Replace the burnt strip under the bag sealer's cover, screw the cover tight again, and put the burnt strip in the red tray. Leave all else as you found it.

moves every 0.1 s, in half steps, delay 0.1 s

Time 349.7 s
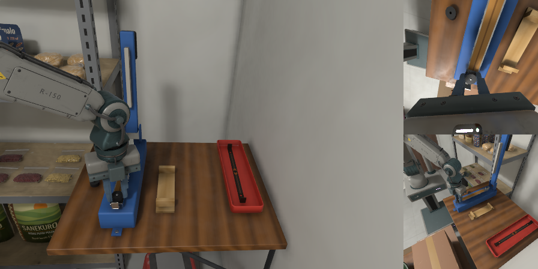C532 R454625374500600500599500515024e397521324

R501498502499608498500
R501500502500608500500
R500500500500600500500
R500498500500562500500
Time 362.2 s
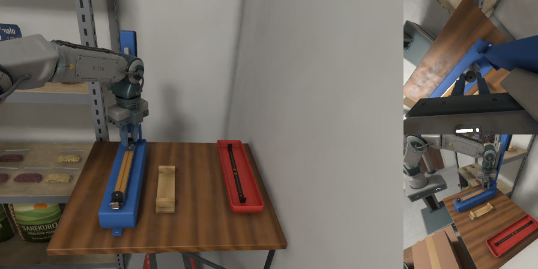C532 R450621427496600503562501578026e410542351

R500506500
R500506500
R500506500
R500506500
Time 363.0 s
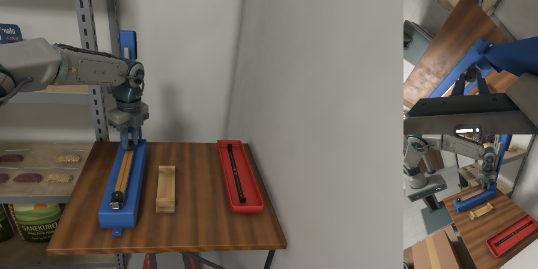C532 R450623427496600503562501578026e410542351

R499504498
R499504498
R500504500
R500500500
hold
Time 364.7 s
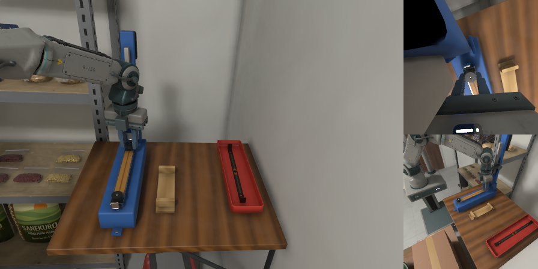C532 R450624427502600505594500465026e400536356

R498502501498564501500
R498502501500516500510
R500502500500458500507
R500502500500412500500
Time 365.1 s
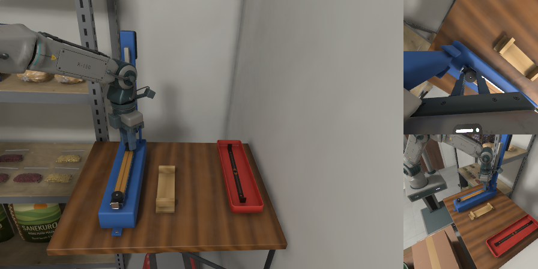C532 R450624427503600505578500437036e399536357

R503500498500394500500
R503498498500392500500
R502500499500392500500
R503498500500390500500
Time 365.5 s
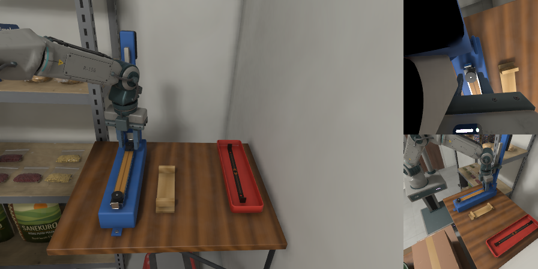C532 R450624427499600505599500510033e405538353

R502498499500390500500
R501500502501400502500
R501500502503438500500
R500500500502486499488
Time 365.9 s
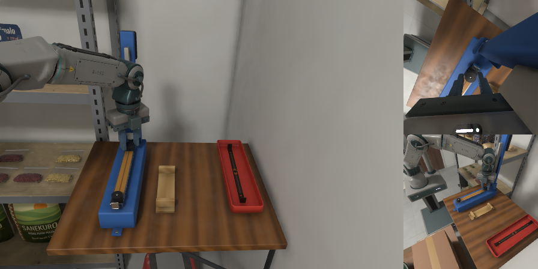C532 R451624427495600503563500577033e410542351

R499500498499542498500
R497500500500586500500
R497500500500606500500
R497500500498610501492
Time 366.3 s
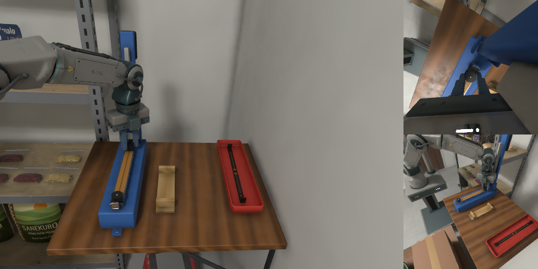C532 R450624427498600505589500545026e406539352

R497500500498608501500
R497500500498608501500
R498502501500608500500
R498502501500602500500
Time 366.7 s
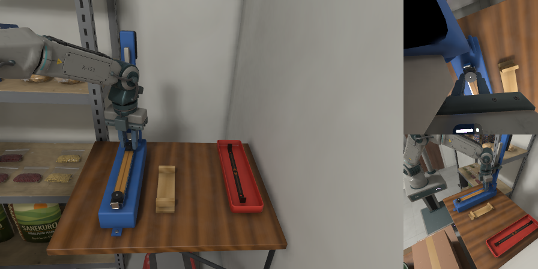C532 R450624427502600505594500465026e400536356

R498502501498564501500
R500502500500514500510
R500500500500456500507
R502500499500412500500
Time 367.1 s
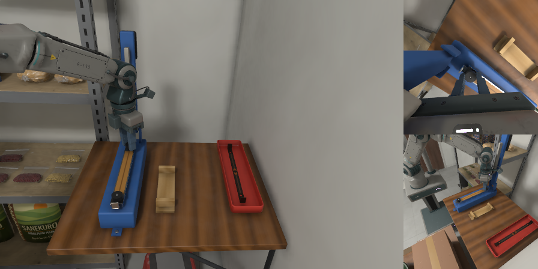C532 R450624427504600504578500437036e399535357

R503500498500396500500
R502500499500392500500
R501500502500392500500
R503500500501392502500
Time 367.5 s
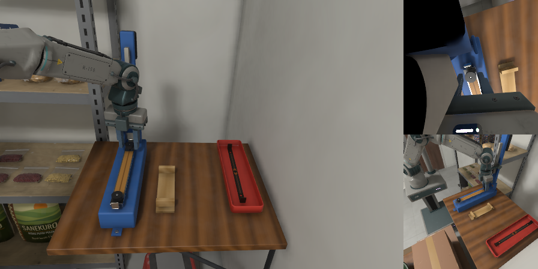C532 R450624427499600505598500520033e405538353

R503498500501392502500
R503498500500398500500e530524487
R500500500500436500500
R500500500500486500488
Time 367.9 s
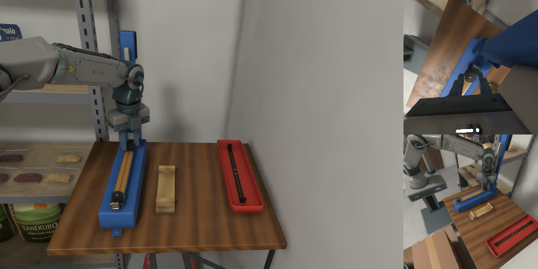C532 R450624427496600503565500576033e411543351

R499500498500544500500
R499500498500588500500
R497500500500604500500
R497500500500608500492
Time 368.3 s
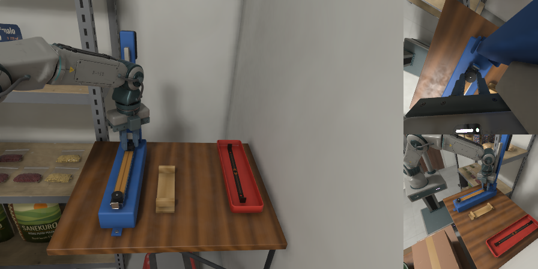C532 R450624427498600505594500535025e407539352

R497500500499608498500
R497500500497608500500
R498500501498608501500
R498500501500602500500
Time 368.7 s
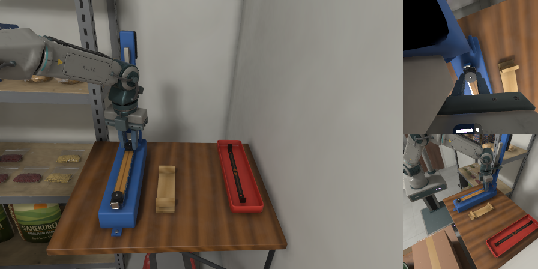C532 R450624427502600505594500465025e400536356

R498500501500564500500
R500500500500522500500
hold
hold
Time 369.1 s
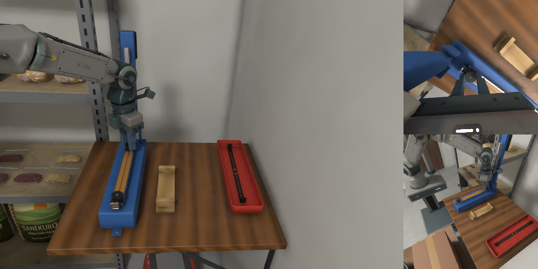C532 R450624427503600504574500432025e398535358

R500500500500454500510
R500500500500408500507
R502500499500392500500
R503500498500392500500
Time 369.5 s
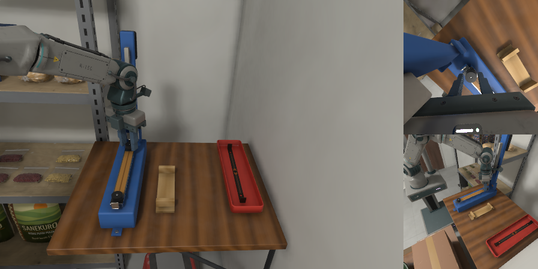C532 R450624427501600505595500470032e402537355

R502500499500392500500
R503498500502392499500
R503500500500392500500
R503500500500398500500
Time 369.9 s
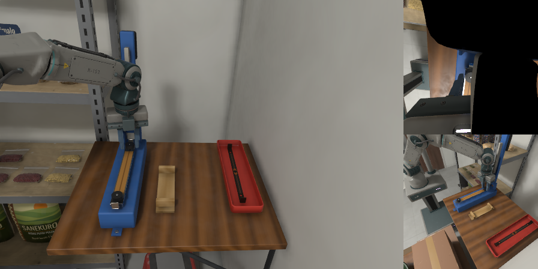C532 R450624427497600504582500558032e408541352

R501500502501436502500
R500500500501486502488
R497500500500544500500
R497500500499588498500
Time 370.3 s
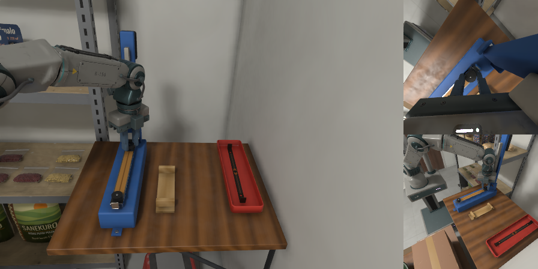C532 R450624427496600503567500574026e409542351

R497500500500606500500
R497500500500608500492
R497500500500608500500
R497502500500608500500
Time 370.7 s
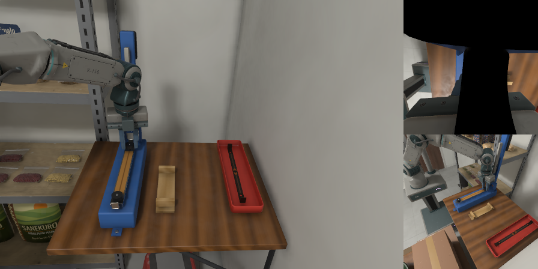C532 R450624427500600505600500505025e403537354

R498502501498608501500
R498502501498600501500
R498500501500564500500
R500500500500516500510
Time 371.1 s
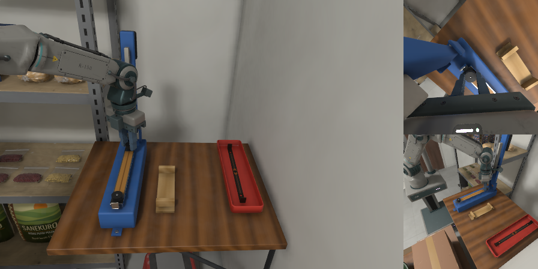C532 R450624427503600504575500433025e398535358

R500500500500458500507
R502500499500412500500
R503500498500394500500
R502500499500392500500
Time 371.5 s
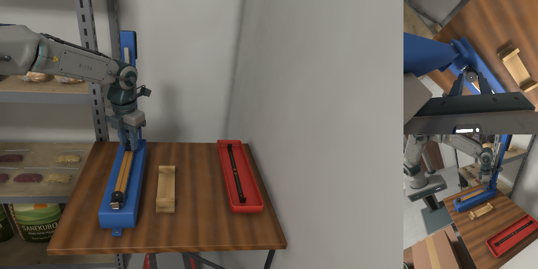C532 R450624427501600505595500470032e402537355

R501500502500392500500
R503498500502392499500
R502500499501392502500e534522482
R503500500501398502500
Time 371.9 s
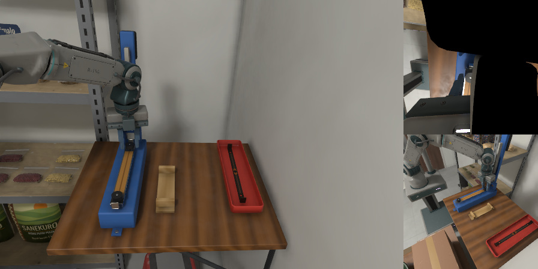C532 R450624427498600504587500549032e409541352

R503500500500438500500
R498500501500486500488
R497500500500542500500
R499500498500586500500
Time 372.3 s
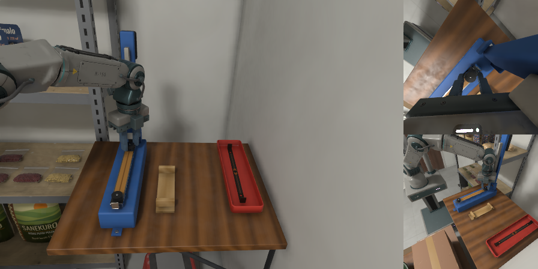C532 R450624427496600504573500569025e410542351

R499500498499606498500
R499500498499610498500
R499500498500608500493
R499500498500608500500
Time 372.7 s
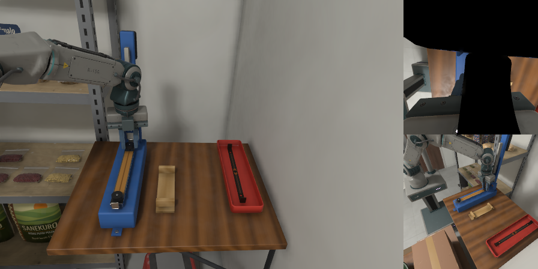C532 R450624427500600505600500505025e403537354

R497502500498608501504
R497500500498602501500
R497500500500564500500
R499500498500514500510
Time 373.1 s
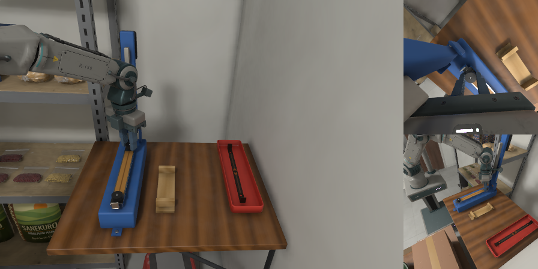C532 R450624427503600504576500435025e398535358

R499500498498456501507
R502500499500414500500
R503500498500396500500
R502500499500392500500
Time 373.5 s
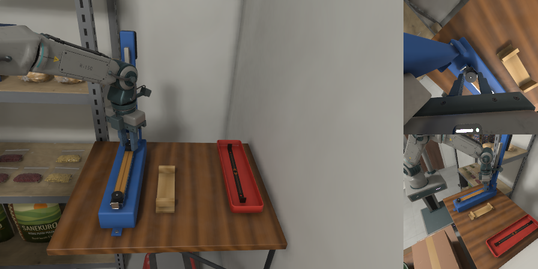C532 R450624427502600505595500469032e402537355

R501500502501390502500
R503498500501390502500
R503500500502392499500
R501500502502400499500
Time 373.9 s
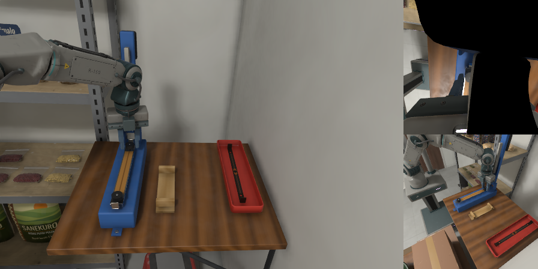C532 R450624427497600504581500558032e408541352

R500500500500438500500
R500500500500486500488
R498500501500542500500
R497500500500586500500
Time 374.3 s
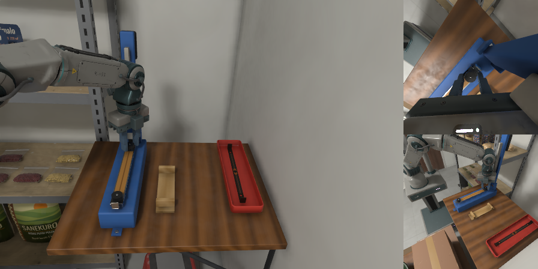C532 R450624427496600503567500574025e409541352

R497500500500606500500
R497500500500610500500
R497500500500608500493
R497500500498608501504
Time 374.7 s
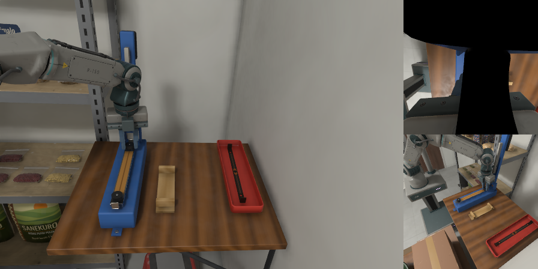C532 R450624427500600506600500505025e403537354

R498500501498608501500
R498500501500600500500
R498500501500564500500
hold
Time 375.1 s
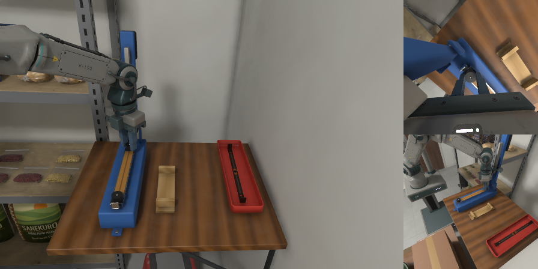C532 R450624427503600504574500433025e398535358

hold
hold
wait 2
R500500500500454500510
R502500499500408500508e530510477
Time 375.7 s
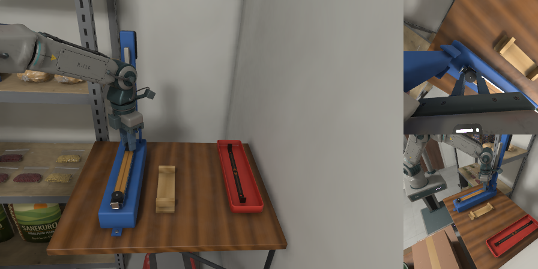C532 R450624427503600504577500436026e399535358

R503500498500392500500
R503500498500392500500
R500500500500392500500
R503498500503392500500
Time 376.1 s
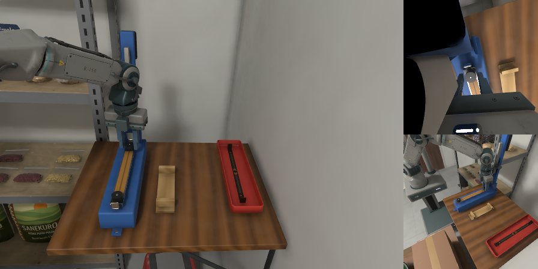C532 R450625427499600505599500511033e406539353

R503500500501392502500
R503500500500400500500
R501500502500438500500
R500498500502486499488
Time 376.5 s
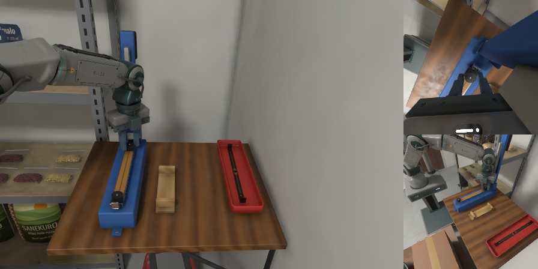C532 R450624427496600503564501577033e411543351

R499500498500542500500
R499500498500586500500
R499500498500606500493
R497500500500608500500
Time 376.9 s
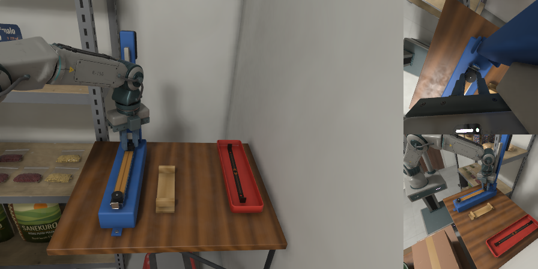C532 R450624427498600505589500545025e407539352

R497502500497608500500
R497502500498608501500
R497502500498608501500
R497502500500602500500
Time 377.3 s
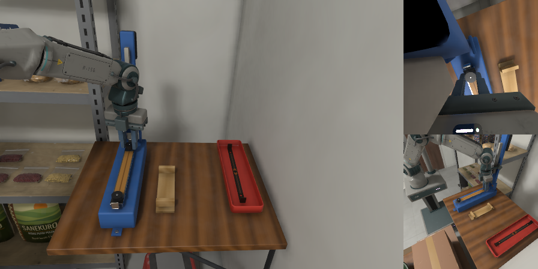C532 R450624427502600505590500456024e400536356

R497502500500564500500
R499500498498514501510
R499500498498458501508
R502500499500414500500
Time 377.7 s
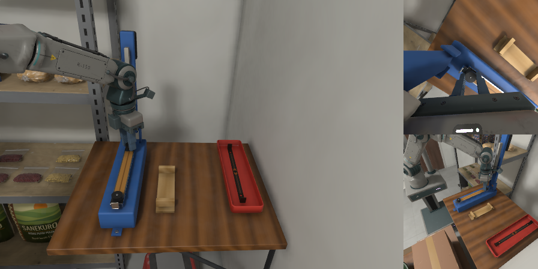C532 R450624427503600504578500437034e399536357

R504500499500394500500
R503500500501390502500
R500500500501392502500
R503498500502392499500
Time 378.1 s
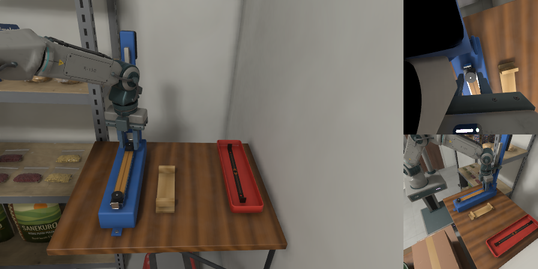C532 R450625427499600505599501510032e405539353

R503500500502392499500
R501500502500400500500
R500500500500436500500
R500500500500484500488
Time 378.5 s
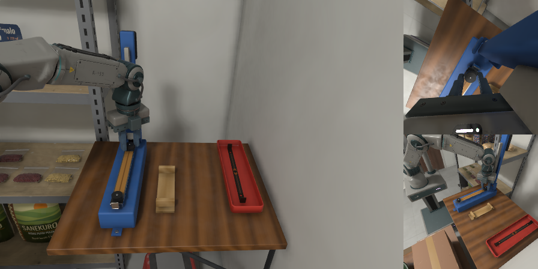C532 R450625427496600503565500576032e410542351

R499500498500542500500
R499500498500588500500
R497500500500606500500
R497500500500608500494
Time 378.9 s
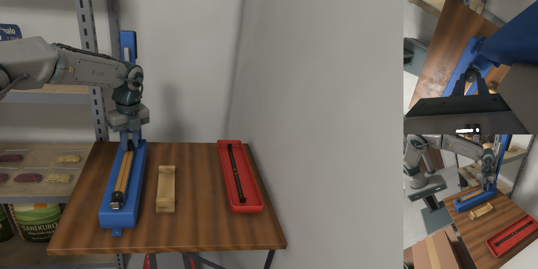C532 R450625427498600505590500545024e406539353

R497500500498608501500
R497500500498608501500
R497500500498610501500e475490517
R498500501498602501500
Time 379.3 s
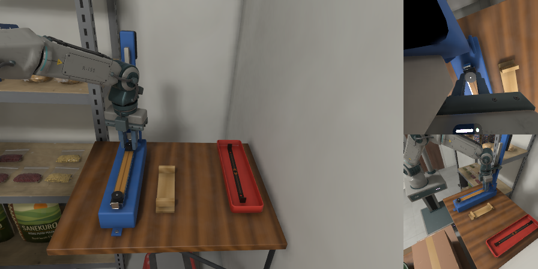C532 R450624427502600505589500455024e400536356

R498500501498562501500
R500500500500514500510
R500500500500458500508
R502500499500414500500
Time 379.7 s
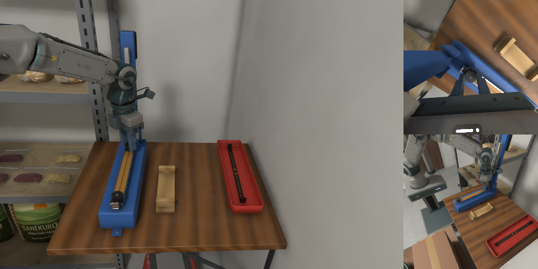C532 R450625427503600505578500437034e399536357

R503500498500394500500
R502500499500392500500
R500500500500392500500
R503498500500392500500
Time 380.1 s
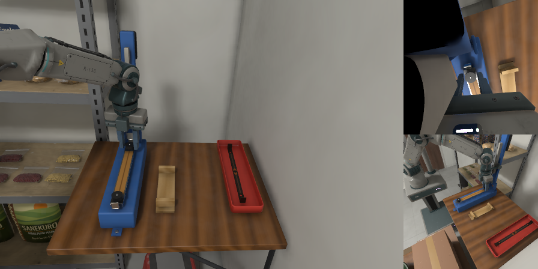C532 R450625427499600505598500520032e406539353

R503498500500392500500
R503500500500398500500
R500500500500436500500
R500500500500486500488
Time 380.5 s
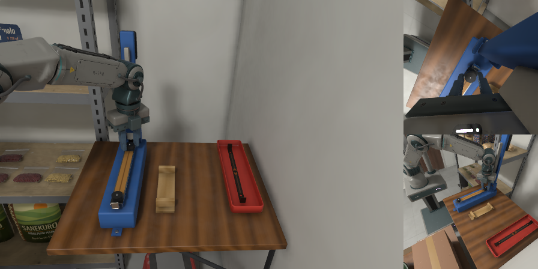C532 R450625427496600503565500576032e410542351

R498500501500544500500
R497500500500586500500
R497500500500604500500
R497500500500610500494
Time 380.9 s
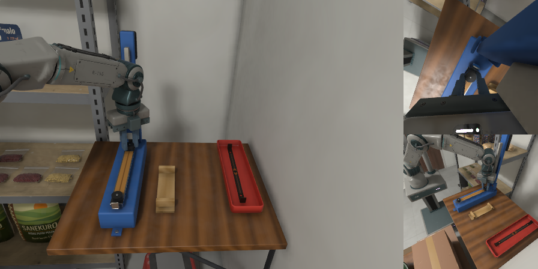C532 R450624427497600504589500545025e407539352

R497500500500610500500
R497502500500608500500
R498502501499608498500
R498502501499600498500
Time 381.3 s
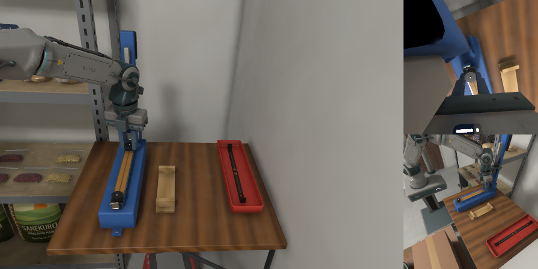C532 R450624427502600505589500455024e400536356

R498502501500562500500
R500502500500522500500
hold
hold
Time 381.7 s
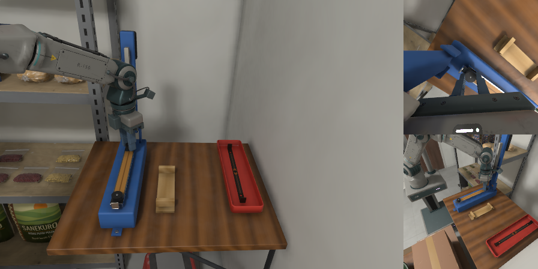C532 R450624427504600504573500432024e398535358

R500502500500454500510
R500500500500408500508
R502500499500392500500
R503498498500390500500
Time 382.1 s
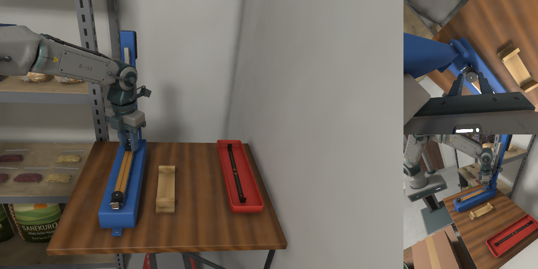C532 R450625427501600505595500469032e402537355

R504500499500390500500
R503500500501392502500
R501500502501392502500
R501498502502400499500
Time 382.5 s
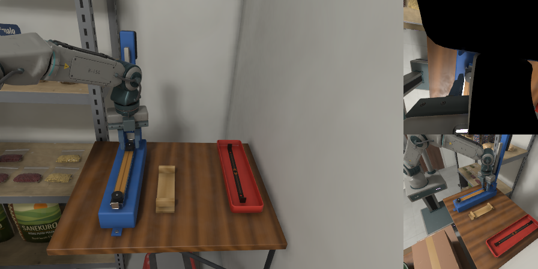C532 R450625427497600504587501549032e409541352

R500500500502438499500e520514490
R500500500500486500488
R500500500500542500500
R499500498500586500500
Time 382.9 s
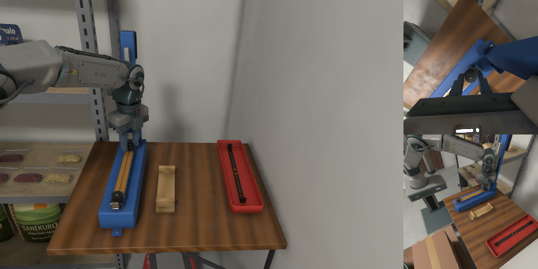C532 R450625427496600503567500574024e410542351

R499500498500606500500
R497500500500610500494
R497500500499608498500
R497500500497608500500
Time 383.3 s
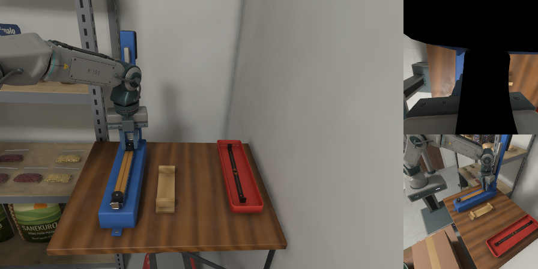C532 R450625427500600506600500505024e404537354

R497500500498608501500
R497500500500600500500
R497500500500562500500
R499500498500516500510
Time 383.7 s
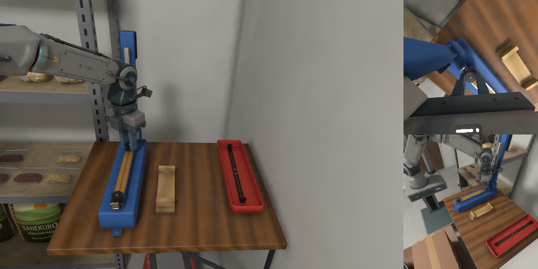C532 R450625427504600504575500434024e398535358

R500500500500458500508
R502500499500412500500
R503500498500394500500
R502500499500392500500
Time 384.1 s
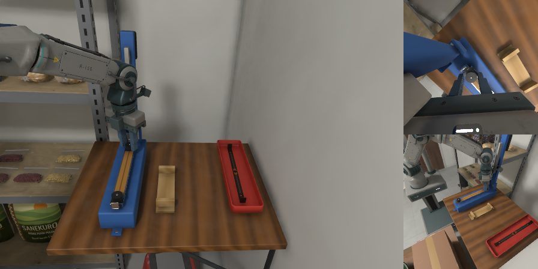C532 R450625427501600505598500480032e402537355

R501500502500392500500
R503498500500392500500
R502500499500392500500
R503500500500398500500
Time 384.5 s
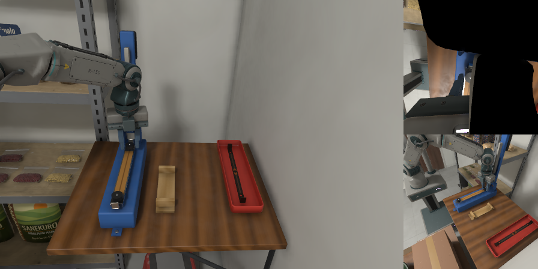C532 R450625427497600504582500558032e409541352

R501500502501436502500
R500500500501486502488
R497500500500544500500
R497500500499588498500
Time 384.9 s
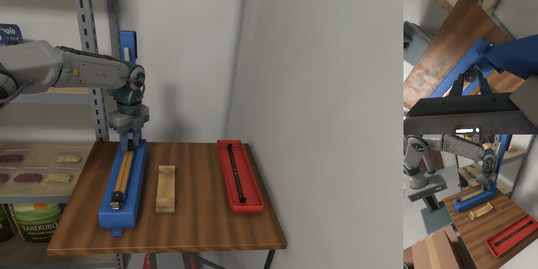C532 R450625427496600503567500574025e410542351

R497500500499604498500
R497500500500608500494
R497500500500608500500
R497500500500608500500
